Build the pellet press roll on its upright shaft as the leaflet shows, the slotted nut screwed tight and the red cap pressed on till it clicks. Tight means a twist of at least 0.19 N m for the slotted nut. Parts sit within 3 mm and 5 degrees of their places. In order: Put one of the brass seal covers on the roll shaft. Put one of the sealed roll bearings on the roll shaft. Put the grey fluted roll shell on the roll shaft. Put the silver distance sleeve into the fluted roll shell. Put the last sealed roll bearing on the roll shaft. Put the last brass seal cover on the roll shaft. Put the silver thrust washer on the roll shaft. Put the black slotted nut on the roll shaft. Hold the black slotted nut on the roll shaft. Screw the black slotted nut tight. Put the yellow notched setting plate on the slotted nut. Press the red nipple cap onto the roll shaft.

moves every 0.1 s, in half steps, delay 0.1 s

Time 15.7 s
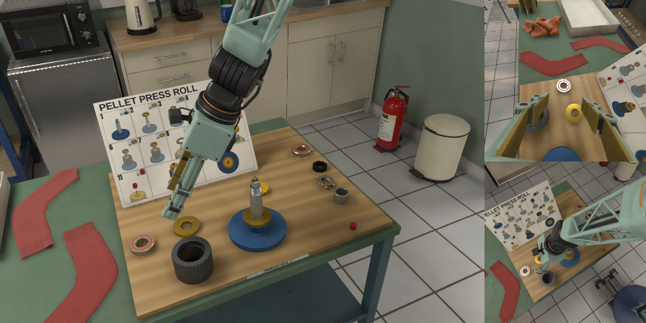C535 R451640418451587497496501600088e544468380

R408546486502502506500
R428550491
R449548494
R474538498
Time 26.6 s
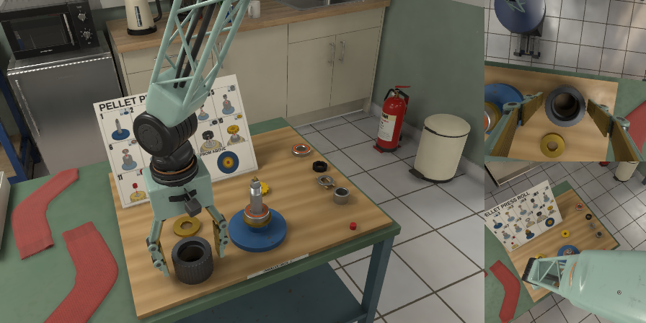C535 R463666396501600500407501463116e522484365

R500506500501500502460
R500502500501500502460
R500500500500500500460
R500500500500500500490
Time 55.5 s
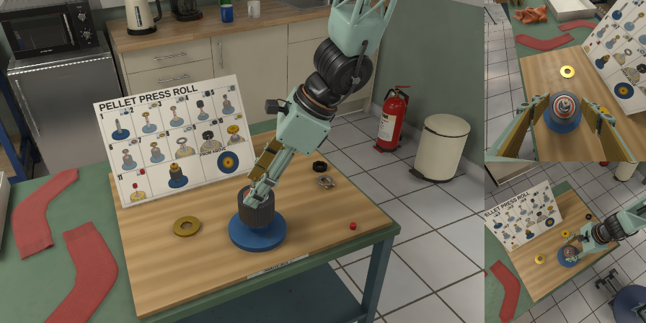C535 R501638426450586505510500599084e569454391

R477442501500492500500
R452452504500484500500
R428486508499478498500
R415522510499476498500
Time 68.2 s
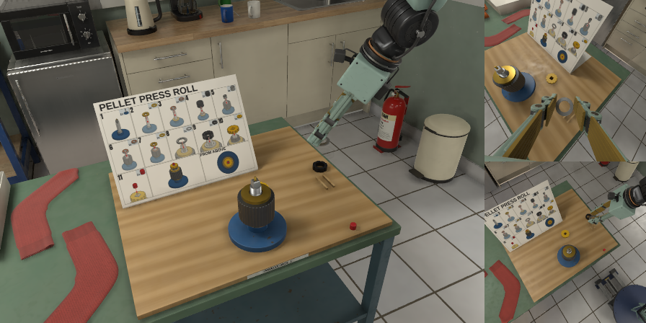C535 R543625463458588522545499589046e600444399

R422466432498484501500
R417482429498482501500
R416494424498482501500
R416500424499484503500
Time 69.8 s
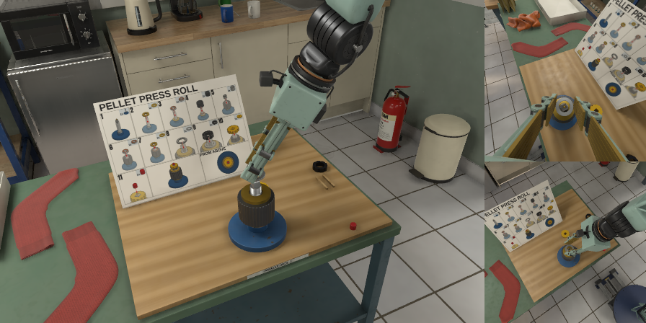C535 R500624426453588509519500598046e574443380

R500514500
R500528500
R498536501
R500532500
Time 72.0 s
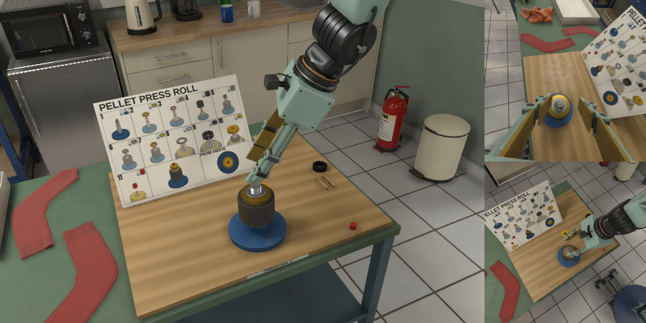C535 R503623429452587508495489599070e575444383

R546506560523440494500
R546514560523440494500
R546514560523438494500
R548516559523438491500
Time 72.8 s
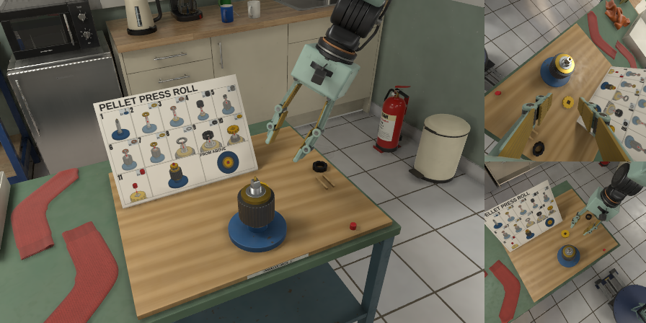C535 R522627453459591496419466548070e589451400

R545516559524436486500
R545516559523436484500
R546518560522434482500
R545520559522432480500
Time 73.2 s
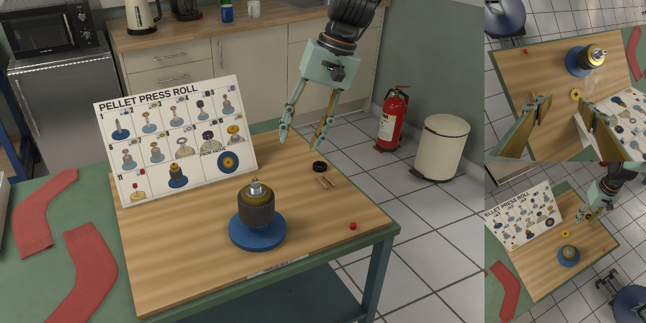C535 R532631466470595493405470500070e591456407

R544522557521432478500
R544522557520434476500
R543528555518432473500
R543538555517434471500
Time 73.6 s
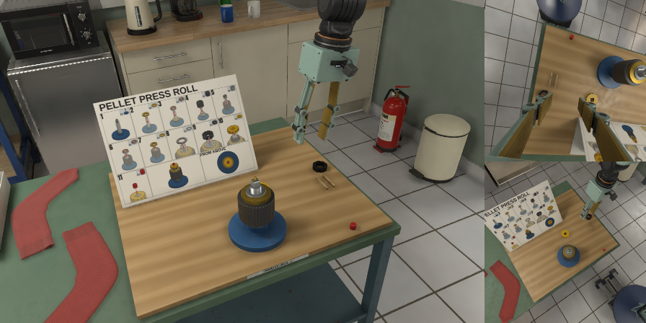C535 R542635478487599495415486450070e589462412

R539552553512454479500
R537568550508478487500
R527576535
R511572516
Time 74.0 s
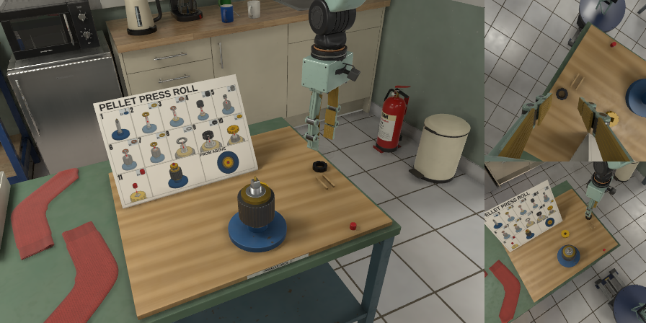C535 R551647489499600498432498427070e587472419

R502554503
R500534500
R497516499
R499508498
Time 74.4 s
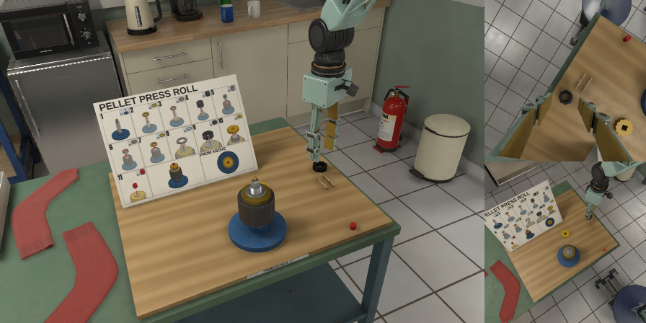C535 R552657490500600499431500427070e585481424

hold
hold
hold
R497516499
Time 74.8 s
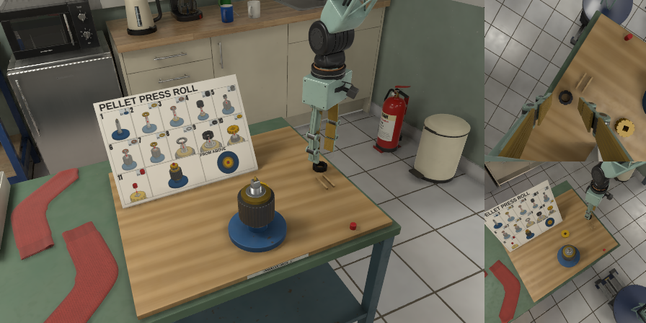C535 R552657490500600500431500427070e585481424

R496534498
R497546499
R500542500
R500532500
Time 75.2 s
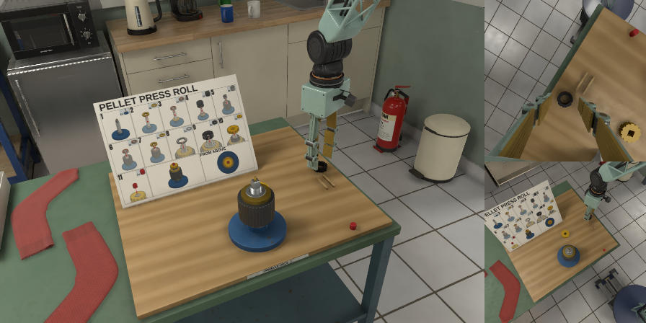C535 R551664490500600500431500427070e583485426

R500522500500500500460
R500512500500500500460
R500504500501500502460
R500502500501500502460
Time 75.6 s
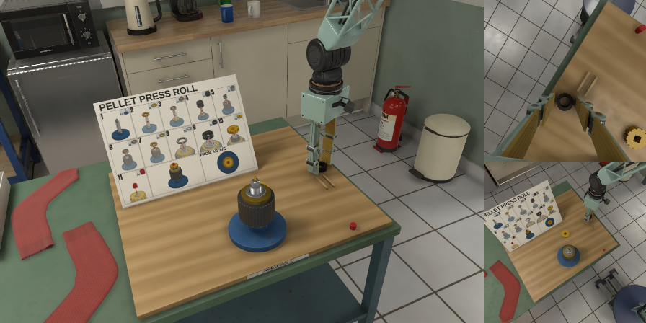C535 R551669490500600499431500427050e583489427

R500500500500500500460
R500500500500500500490
R500500500500500500490
R500498500500500500490
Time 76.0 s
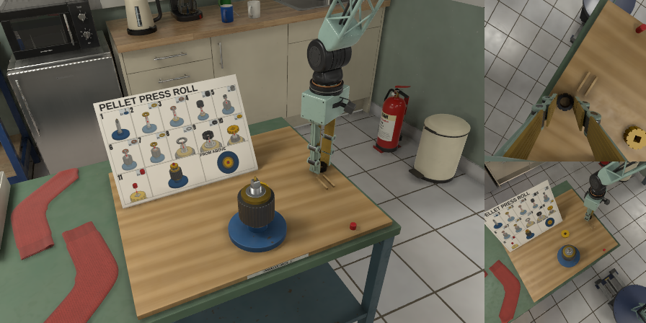C535 R551669490500600500431500427043e583489427

hold
hold
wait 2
R500474500
R500446500500496500500
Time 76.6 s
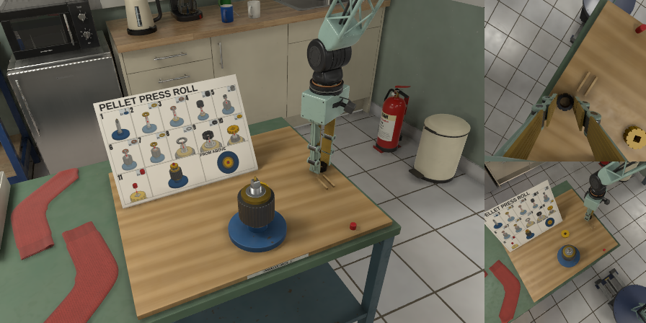C535 R551668490500600500431500427043e583489427

R498416497500472500500
R495408493499446498500
R492402488499430498500
R487402485499424498500
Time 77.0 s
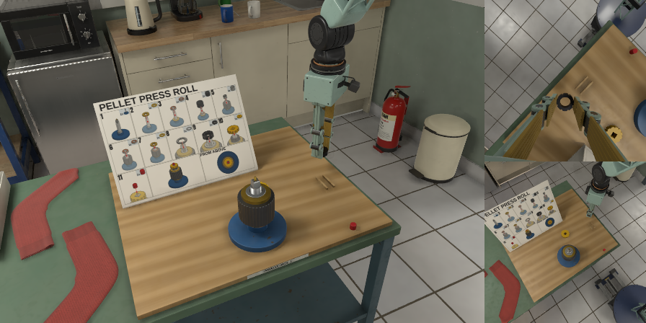C535 R550651489500600501452501412043e585478422

R480408475499422498500
R472410466496422498500
R464418454496422498500
R459426448497422499500
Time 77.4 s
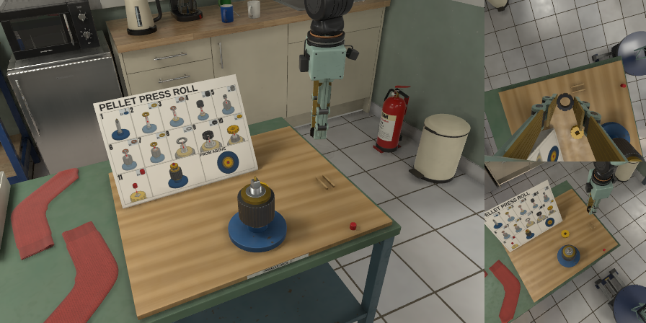C535 R546632483500600501507501400043e586464412

R451442439497422499500
R446452433497422499500
R442468426497422499500
R441476424497422499500
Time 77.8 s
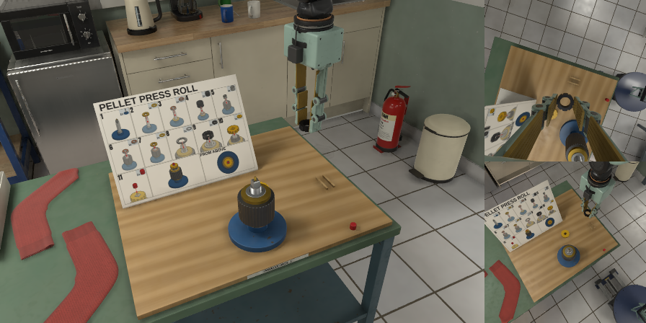C535 R536620470500600501560501420043e583454400

R438488421497422499500
R437494422497422499500
R438498421498422501500
R438500421498422501500
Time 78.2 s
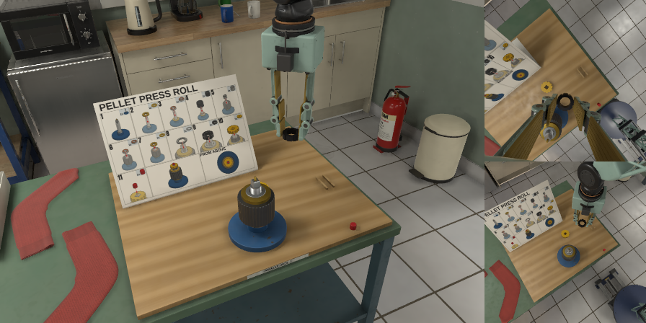C535 R523618454501600501594500465043e575449390

R438500421498422501500
R438500421497424499500
R440500423496424501500
R443502428497430502500
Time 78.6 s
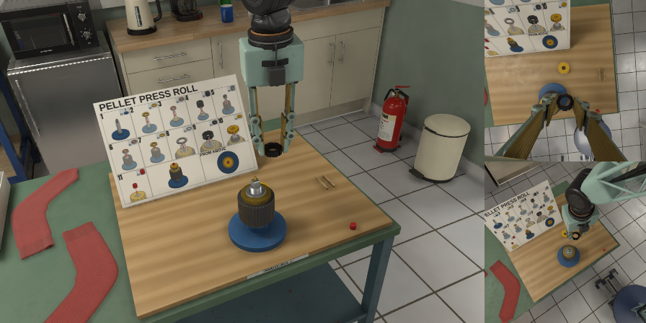C535 R510618437501600501598499522043e567447380

R454512440497446502500
R465522453498466501500
R480528475498484501500
R493524493
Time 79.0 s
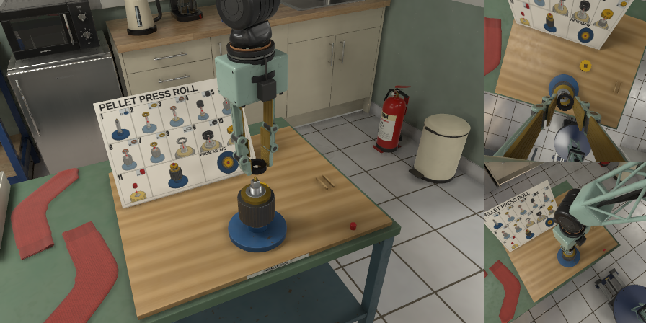C535 R501621426501600501584499554043e560448374

R500516500
R501508502
R500502500
hold
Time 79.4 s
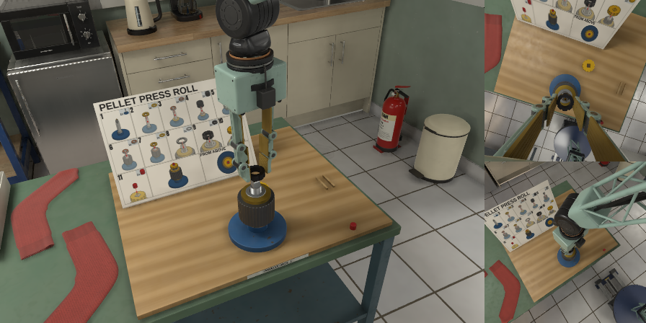C535 R501624426500600500584500554043e559450375

hold
R498510501
R498520504
R498532504
R498532501
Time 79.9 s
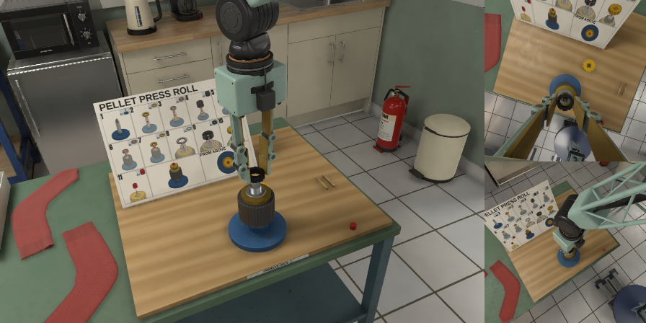C535 R500626426500600500584500554043e558452376

R500528500
R502522499
R502516499
R500514500500506500500
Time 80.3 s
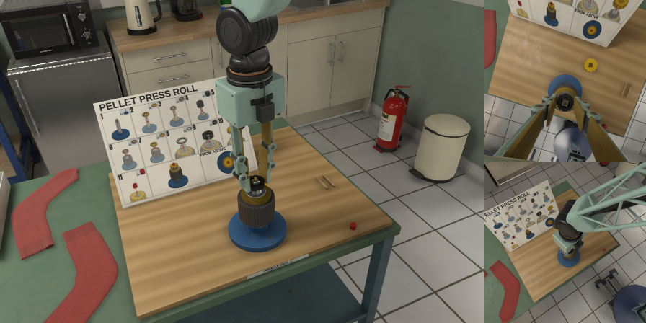C535 R500632426500600500584500554043e555455378

R500510500500534500500
R500504500500564500500
R500502500500580500500
R500502500500582500500
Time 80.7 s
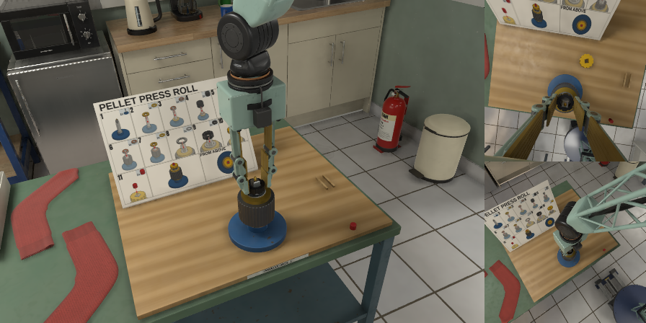C535 R500634426500600500594500533043e555456378

R500502500500584500500
R500502500500584500500
R500502500500584500500
R500502500500584500500
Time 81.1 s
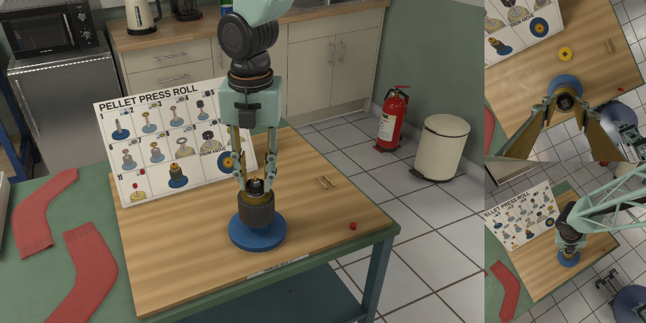C535 R501634426500600500596500473043e555456379

R500502500501582502500
R500502500501584502500
R500502500500584500500
R500502500500584500500
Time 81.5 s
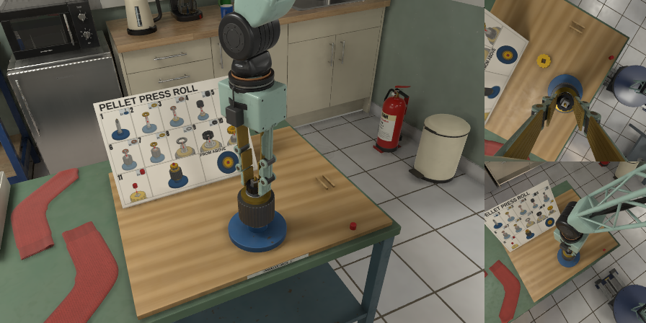C535 R501634426500600500564500423043e555456379

R500502500500582500500
R500502500500582500500
R500502500500584500500
R499502498500584500500
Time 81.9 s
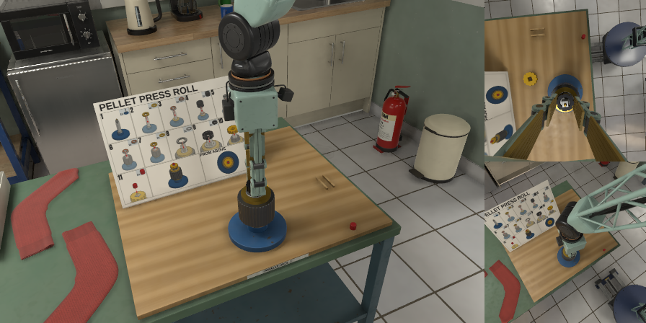C535 R501634426500600500508500400043e555456379

R500502500500584500500
R498502501500582500500
R498502501500582500500
R498500501501582502500
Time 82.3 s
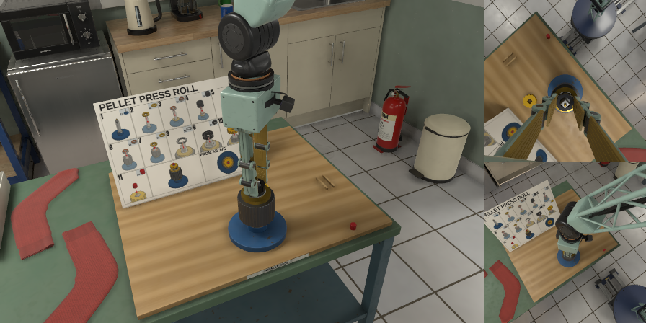C535 R501634426500600500449500414043e555456379

R498500501501584502500
R500500500500584500500
R500500500500584500500
R500500500500584500500
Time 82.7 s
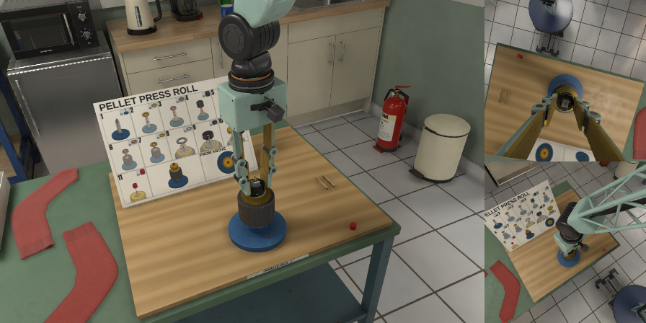C535 R501634425500600500409500458043e555456378

R500500500500584500500
R498500501500582500500
R498500501500582500500
R498500501500582500500
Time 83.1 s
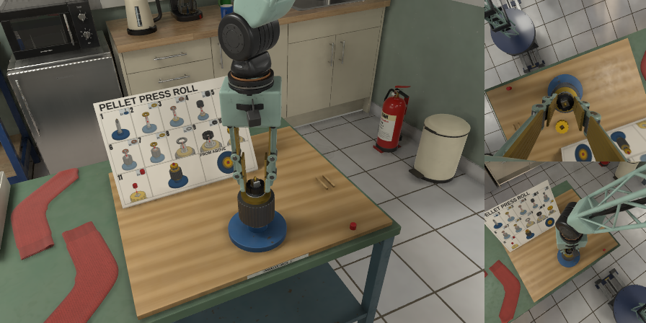C535 R501634425500600500402500518043e555456378

R500500500500584500500
R500500500500584500500
R498500501500584500500
R498500501500582500500
